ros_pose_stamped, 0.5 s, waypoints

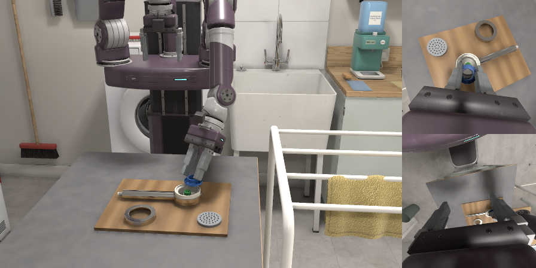R 285 40 336, 0 0 -100, 0 100 0, 94. L 553 162 81, 52 -31 -80, -50 -87 1, 31. Base. Camera 1508 302 574, -92 -11 -37, -11 99 -1
right_pose: {position: {x: 0.2845, y: 0.0396, z: 0.3359}, orientation: {x: 0.000, y: -1.000, z: 0.001, w: 0.001}}
right_gripper: {position: 0.0940}
left_pose: {position: {x: 0.5525, y: 0.1622, z: 0.0812}, orientation: {x: 0.916, y: -0.243, z: 0.307, w: 0.087}}
left_gripper: {position: 0.0308}
base: {forward: 0.0000, left: 0.0000, turn_left: 0.000}

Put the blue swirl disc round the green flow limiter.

right_pose: {position: {x: 0.2843, y: 0.0397, z: 0.3359}, orientation: {x: 0.000, y: -1.000, z: 0.001, w: 0.000}}
left_pose: {position: {x: 0.5650, y: 0.1552, z: 0.0792}, orientation: {x: 0.917, y: -0.240, z: 0.307, w: 0.086}}
left_gripper: {position: 0.0217}
